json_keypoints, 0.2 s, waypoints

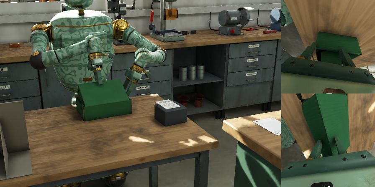R 504 -8 144, 37 2 -93, 93 2 37, 43. L 517 130 84, 1 -50 -87, 100 -3 3, 74. Base. Camera 2147 -377 644, -89 32 -32, 35 94 -2
{"right": {"points": [459.0, -10.2, 255.7, 474.8, -8.8, 132.7, 532.8, -7.4, 156.1]}, "left": {"points": [515.4, 190.2, 188.1, 563.9, 129.1, 85.4, 469.6, 131.8, 82.7]}, "base": [0.0, 0.0, 0.000]}

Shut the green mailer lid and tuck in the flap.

{"right": {"points": [462.4, -9.5, 255.4, 483.9, -8.2, 133.7, 537.6, -7.1, 157.4]}, "left": {"points": [518.3, 189.7, 179.7, 563.9, 129.9, 74.9, 469.4, 132.6, 75.0]}, "base": [-0.1, 0.2, 0.000]}
